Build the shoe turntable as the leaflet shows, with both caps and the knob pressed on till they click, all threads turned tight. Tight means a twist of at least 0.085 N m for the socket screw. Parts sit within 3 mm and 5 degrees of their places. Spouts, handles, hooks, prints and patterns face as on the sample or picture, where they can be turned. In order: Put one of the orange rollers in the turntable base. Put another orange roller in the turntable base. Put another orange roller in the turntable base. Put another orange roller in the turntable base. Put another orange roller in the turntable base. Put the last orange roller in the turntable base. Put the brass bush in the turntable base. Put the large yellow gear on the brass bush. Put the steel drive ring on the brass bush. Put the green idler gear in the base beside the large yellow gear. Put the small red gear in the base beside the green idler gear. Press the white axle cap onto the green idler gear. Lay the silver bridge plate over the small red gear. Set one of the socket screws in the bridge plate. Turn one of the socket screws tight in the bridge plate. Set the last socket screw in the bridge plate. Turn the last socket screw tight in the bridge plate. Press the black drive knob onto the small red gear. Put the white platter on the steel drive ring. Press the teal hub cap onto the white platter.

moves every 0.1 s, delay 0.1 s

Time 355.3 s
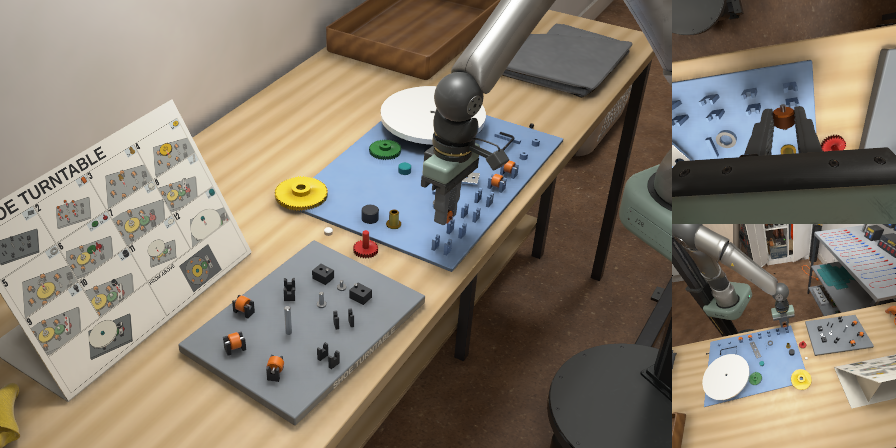C537 R544732555497600496440495420022e606621599

R469500457498503502500e474518479
R469500457498503502500e475519478
R469500458498502502500e476520476
R469501458498502502500e477522475
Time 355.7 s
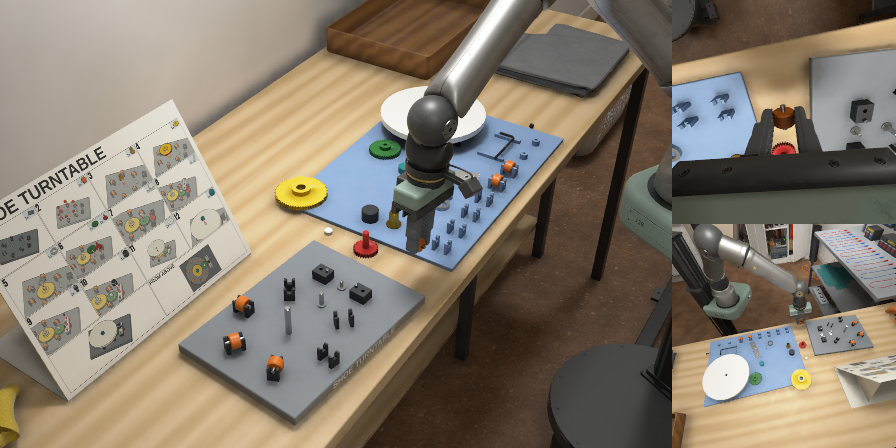C537 R531733535494600493437491423022e595629590

R469500457498503503500e478524473
R469501457498503502500
R469500457498502502500
R469500457498502502500
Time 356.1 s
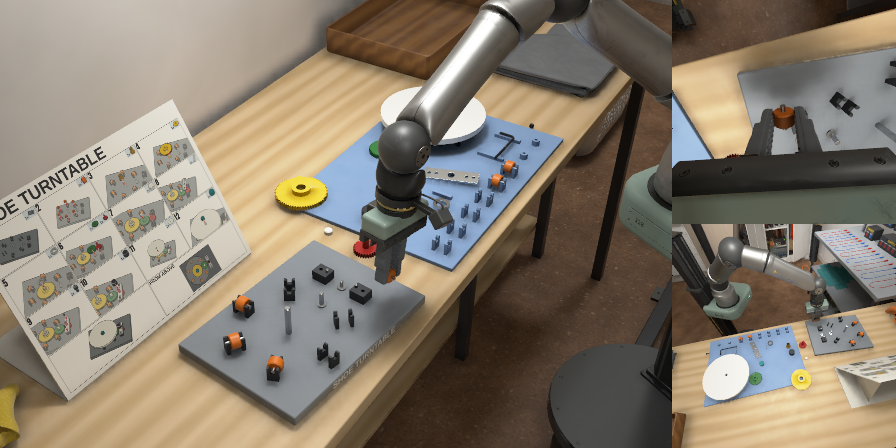C537 R518733516492599491434488426022e585640577

R470500457498502502500
R470501458499502502500
R470503459499502502500
R473505463498502502500
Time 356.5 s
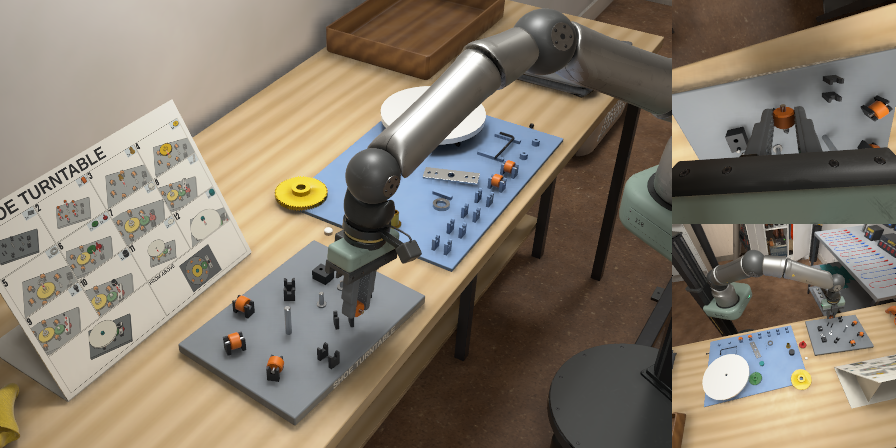C537 R505733497489599489432485428022e578654560

R480509474
R488511485
R495507494
hold
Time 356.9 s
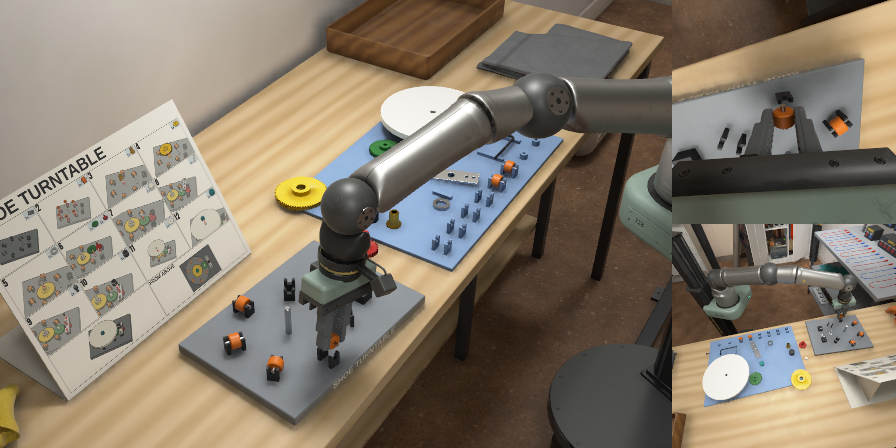C537 R496737485488598488431483430022e577672545

hold
R499500500
hold
hold
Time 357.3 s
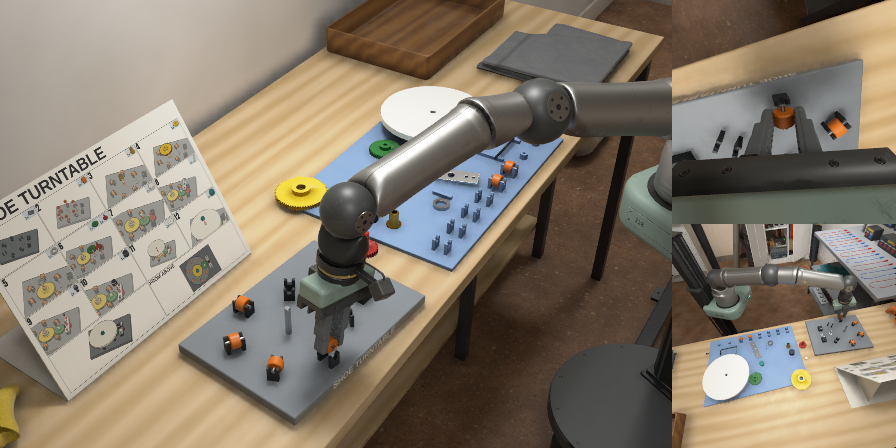C537 R496737485488598488431482430022e577672545

R500505499
R500510499
R500510499
R500507500
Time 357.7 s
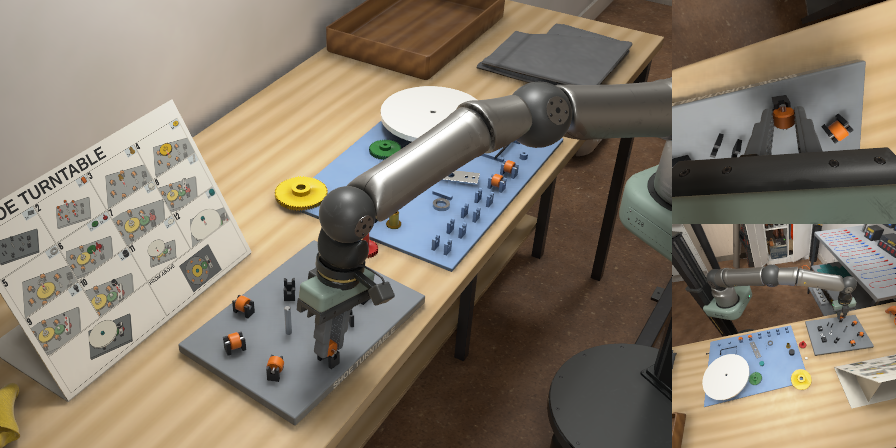C537 R496740484488598488431482430022e576674544

R500504500
hold
R500500500
hold
R500500500500500500514
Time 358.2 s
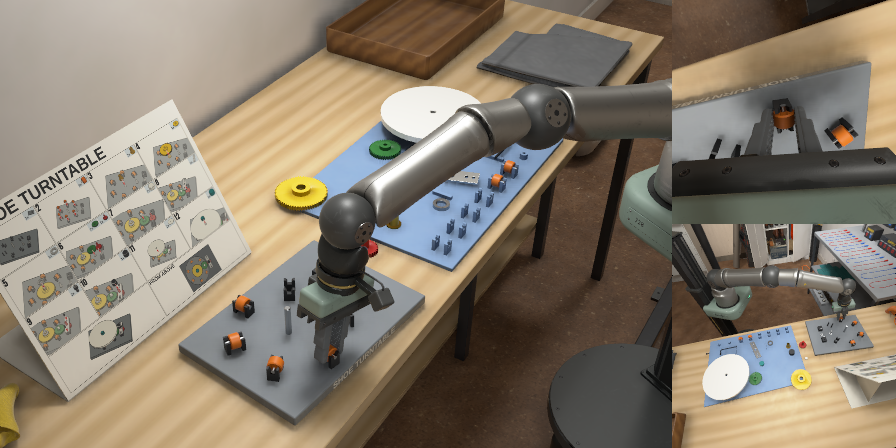C537 R496741484488598488431482430022e576674544

hold
hold
hold
R500498500
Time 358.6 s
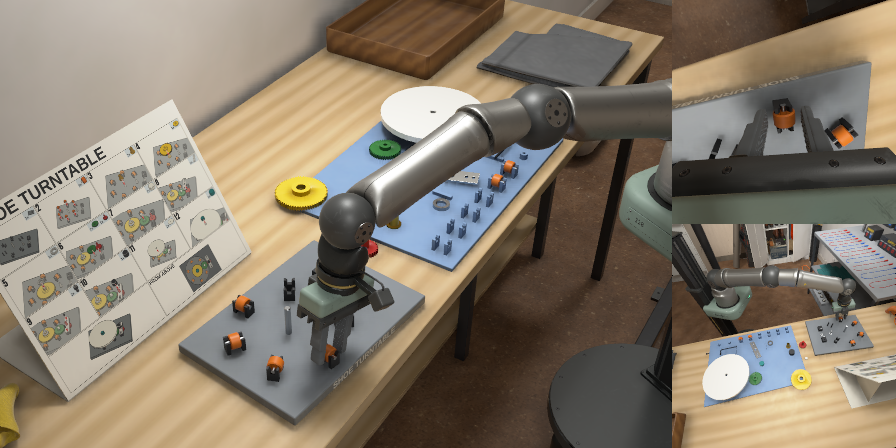C537 R496741484488598488431482430036e576674544

R500489500
R502479503
R511476515500499499500e500468525
R520480529e502453544
